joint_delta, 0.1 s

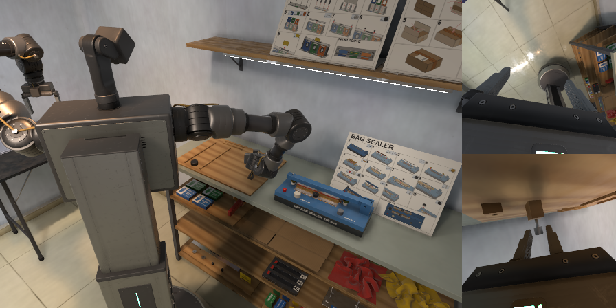R joints 48 80 -125 113 65 -37 -109, 420 -569 70, 87 -27 -41, 30 95 0, 29. L joints 136 37 -135 93 -75 34 136, 533 381 358, 0 0 -100, 0 -100 0, 110. Torso joints 805. Base. Camera -823 -201 864, 84 -16 -52, -19 -98 -1

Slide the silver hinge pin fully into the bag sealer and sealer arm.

R500500500500500501500480 B500500500
